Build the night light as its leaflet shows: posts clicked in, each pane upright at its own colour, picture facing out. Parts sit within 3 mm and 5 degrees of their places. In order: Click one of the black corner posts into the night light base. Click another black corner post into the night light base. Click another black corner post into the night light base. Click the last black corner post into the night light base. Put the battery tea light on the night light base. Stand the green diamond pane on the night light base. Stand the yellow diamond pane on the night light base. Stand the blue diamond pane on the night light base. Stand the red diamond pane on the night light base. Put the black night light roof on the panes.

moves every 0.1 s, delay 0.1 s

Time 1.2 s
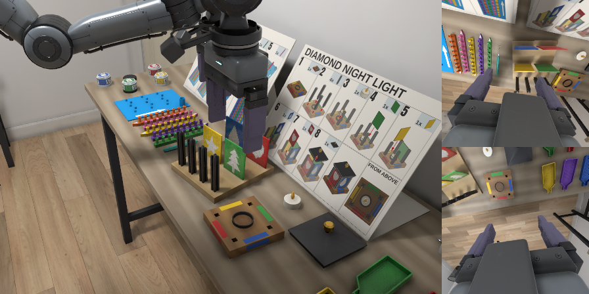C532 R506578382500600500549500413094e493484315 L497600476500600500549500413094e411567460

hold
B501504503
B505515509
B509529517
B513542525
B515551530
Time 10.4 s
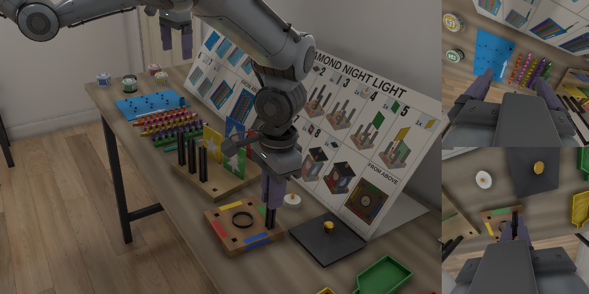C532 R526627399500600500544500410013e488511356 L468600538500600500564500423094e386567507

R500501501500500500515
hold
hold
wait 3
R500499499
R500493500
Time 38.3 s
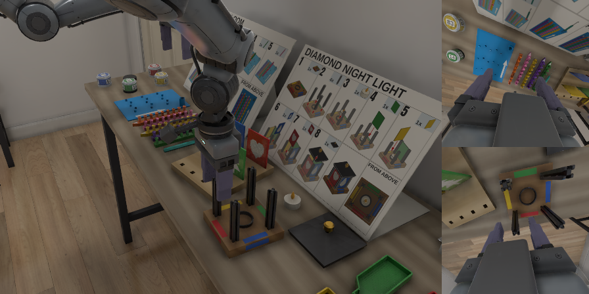C532 R499625409500600500544500410056e485512351 L468600538500600500564500423094e386567506

R521478506500482500500
R535482511500471500500e509491515
R546489515499463500500e515492528
R551495517499459500500
R550500516500458500500
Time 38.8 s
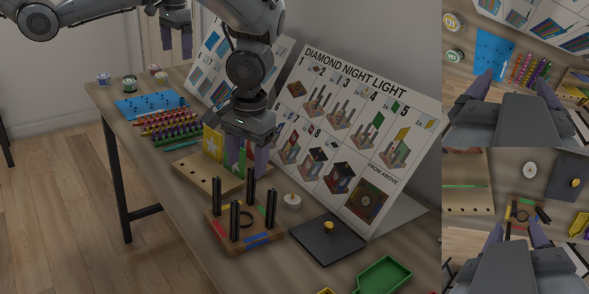C532 R517616415500600500582500442056e488508356 L468600538500600500564500423094e386567506

R549504515500459500500
R546508515500461499500
R534514512500470499500
R521522506500482499500e504509529
R509530502500492500500
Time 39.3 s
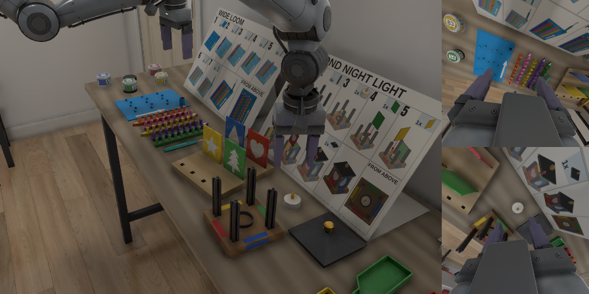C532 R540621423500600500600500506056e494510378 L468600538500600500564500423094e386567507

R502534500
R500528499500500499500
R500517500
R501508500
hold
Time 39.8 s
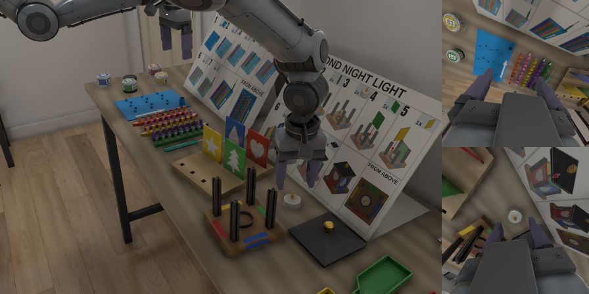C532 R541635423500600500599500510056e494519387 L468600538500600500564500423094e386567507

hold
hold
R499504500
R499510500
R499518500
R499523501
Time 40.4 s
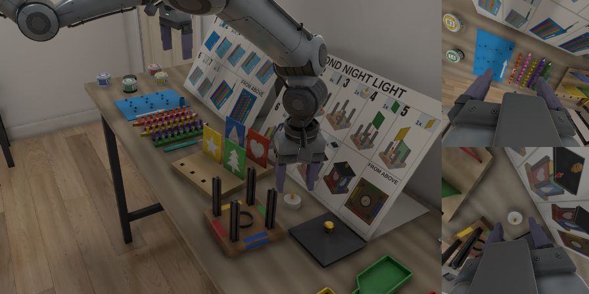C532 R541637423500600500599500510056e494521388 L468600538500600500564500423094e386567506

R499520501
R500513500
hold
hold
R500500500
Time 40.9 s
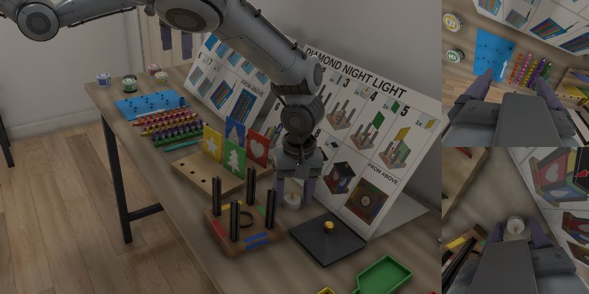C532 R541646423500600500599500510056e492527392 L468600538500600500564500423094e386567506

hold
R500500500500500500475
R500500500
hold
hold
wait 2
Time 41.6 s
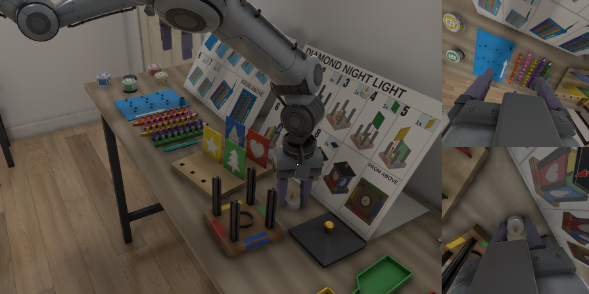C532 R541646423500600501599500510036e492527392 L468600538500600500564500423094e386567506

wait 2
R500499500500500500493
R500493500500500500504
R500483500
R499468499499502500500
R497455498499504501500e504468478
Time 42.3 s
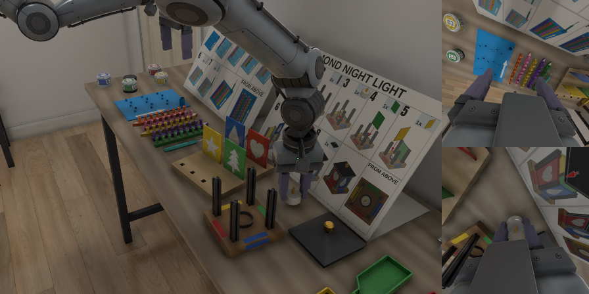C532 R541640423500600500600499510035e493524390 L468600538500600500564500423094e386567506

R493448494500510501500e502464470
R487448490500517500500
R479457486500525500500
R472469483500532501500
R466483479500540501500
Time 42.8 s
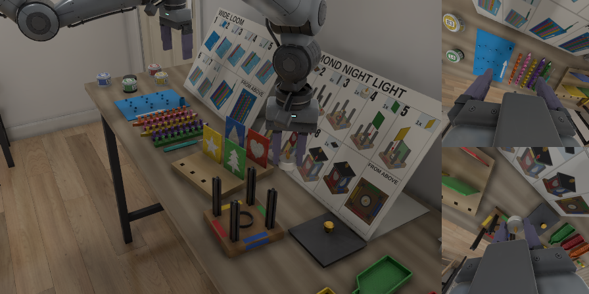C532 R534614418501600500597499477035e493508371 L468600538500600500564500423094e386566506

R462495476500546501500
R461504475500546501500e484501465
R466511477500542501500
R477521485501529500500
R487531493501515500500
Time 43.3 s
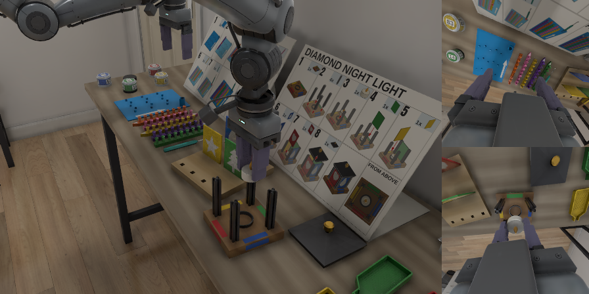C532 R515615405500600500551500414035e485508350 L468600537500600500564500423094e386566506

R495540498500506500500
R499544500
R500534500
R500521499e504506509
R501511499
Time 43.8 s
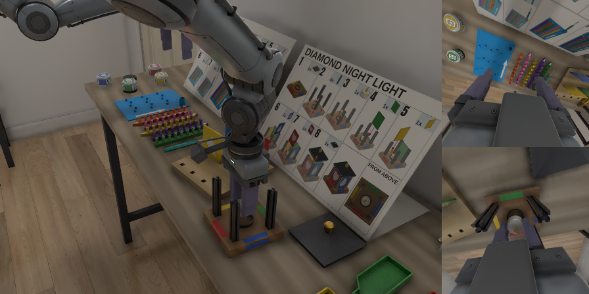C532 R512635404500600500544500410035e486515355 L468600538500600500564500423094e386566506

R501504501
hold
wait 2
R500501499
R500503500
R500505500
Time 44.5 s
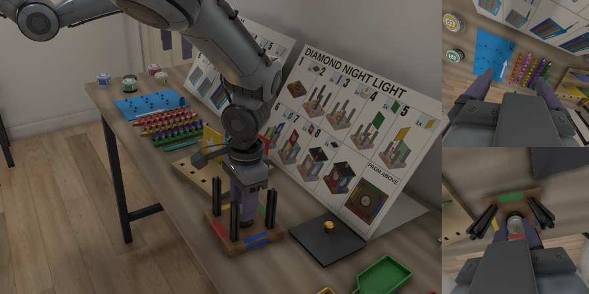C532 R513637404500600500544500410035e487516356 L468600538500600500564500423094e386567507

R500505500
R500505500
R500505500
R500504500
R500503500
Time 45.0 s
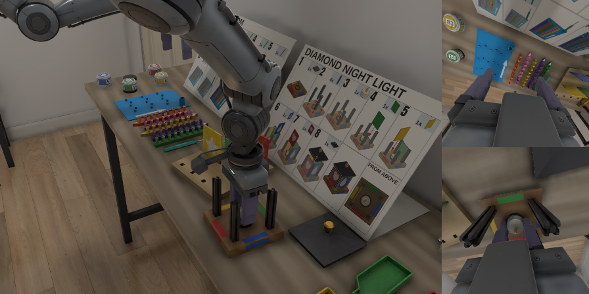C532 R513639404500600500544500410035e487517357 L468600538500600500564500423094e386567507

hold
hold
R499501500500500500511
hold
hold
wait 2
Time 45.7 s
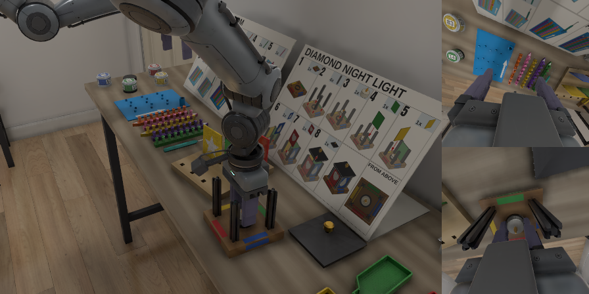C532 R513640404500600500544500410039e487518358 L468600538500600500564500423094e386567506

hold
R501499500
R500493500
R500484501
R500470504500496500500
R500459508500490500500
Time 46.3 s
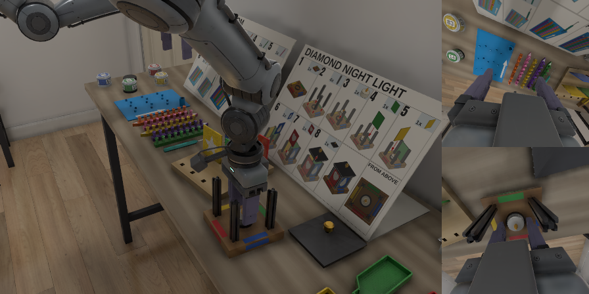C532 R512637404500600500544500410046e487516356 L468600538500600500564500423094e386567507

R499460516500480500500
R498466524500470501500e506487509
R497475532499462501500e510489519
R498483537499457500500e513493528
R497492539500455500500e513493531
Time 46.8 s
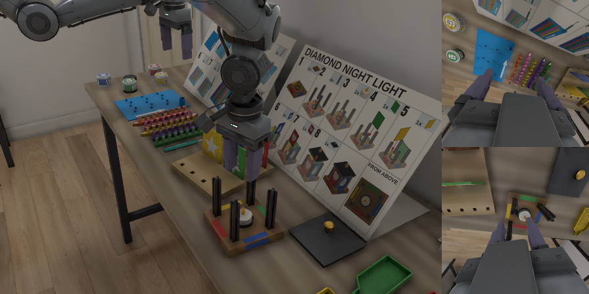C532 R512617414500600500579500439046e488509357 L468600538500600500564500423094e386566506

R497497539500453500500
R497500538500453500500
R497503539500453500500
R497507536500456500500
R497510532500461500500e506500537
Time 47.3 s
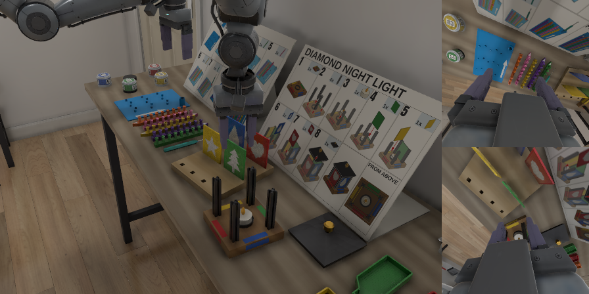C532 R510616436500600500597500524046e494507376 L468600538500600500564500423094e386566507

R498512522500473500500
R500511512500486500500
R500508504500494500500
hold
hold
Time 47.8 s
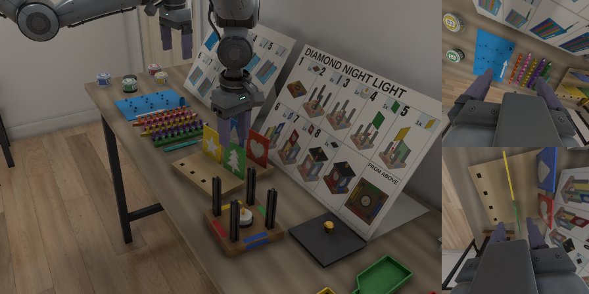C532 R509621447500600500577500564046e495508389 L468600538500600500564500423094e386567507

hold
R500504500
R500509500
R500518500
R500526500
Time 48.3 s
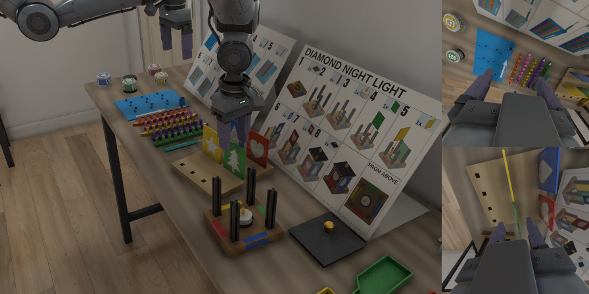C532 R509624447500600500577500564046e495509389 L468600538500600500564500423094e386567506

R499529500
R500527500
R501520500
R500512500
R500505500
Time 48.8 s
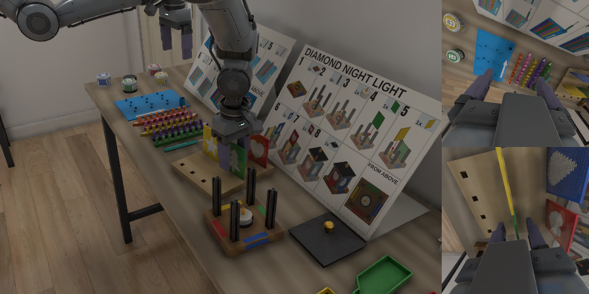C532 R509638447500600500577500564046e494518394 L468600538500600500564500423094e386567507

R500502500
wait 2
R500500500500500500460
R500500500500500500460
R500499500500500500460
hold
R500500500
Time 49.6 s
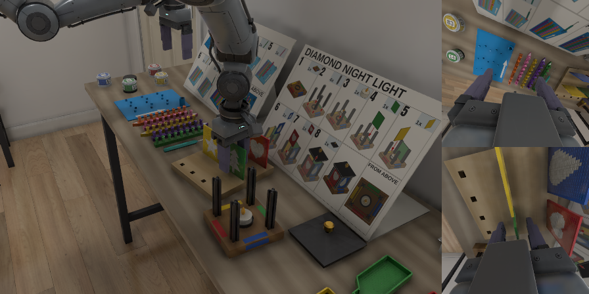C532 R509639447500600500577500564046e494519394 L468600538500600500564500423094e386567506

hold
hold
R500500500500500500469
hold
hold
